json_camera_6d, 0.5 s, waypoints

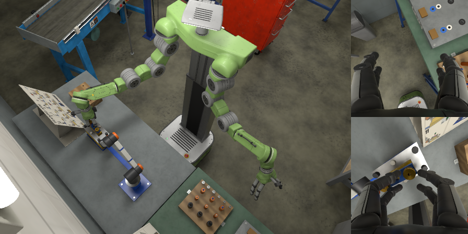R -524 27 1488, -4 51 86, -29 -83 48, 34, tips 18 -25 146, 18 25 147, -18 24 146, -18 -25 147. L 477 383 1239, 20 83 53, -93 33 -18, 126, tips 18 74 147, 18 -74 147, -18 -74 147, -18 74 147. Base. Camera 1505, 4 -51 -86
{"right": {"position": [-0.524, 0.027, 1.488], "rotation": [-0.955, 0.233, -0.182, -0.294, -0.827, 0.479], "gripper": 0.034, "thumb": [0.018, -0.025, 0.146], "index": [0.018, 0.025, 0.147], "middle": [-0.018, 0.024, 0.146], "ring": [-0.018, -0.025, 0.147]}, "left": {"position": [0.477, 0.383, 1.239], "rotation": [0.323, 0.454, -0.830, -0.925, 0.335, -0.177], "gripper": 0.126, "thumb": [0.018, 0.074, 0.147], "index": [0.018, -0.074, 0.147], "middle": [-0.018, -0.074, 0.147], "ring": [-0.018, 0.074, 0.147]}, "base": [0.000, 0.000, 0.000]}

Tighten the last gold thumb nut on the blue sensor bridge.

{"right": {"position": [-0.530, 0.018, 1.492], "rotation": [-0.596, 0.679, -0.428, -0.802, -0.528, 0.279], "gripper": 0.034, "thumb": [0.019, -0.025, 0.146], "index": [0.018, 0.025, 0.146], "middle": [-0.018, 0.024, 0.147], "ring": [-0.018, -0.025, 0.146]}, "left": {"position": [0.477, 0.384, 1.239], "rotation": [0.324, 0.454, -0.830, -0.925, 0.335, -0.178], "gripper": 0.126, "thumb": [0.018, 0.074, 0.147], "index": [0.018, -0.074, 0.147], "middle": [-0.018, -0.074, 0.147], "ring": [-0.018, 0.074, 0.147]}, "base": [0.000, 0.000, 0.000]}
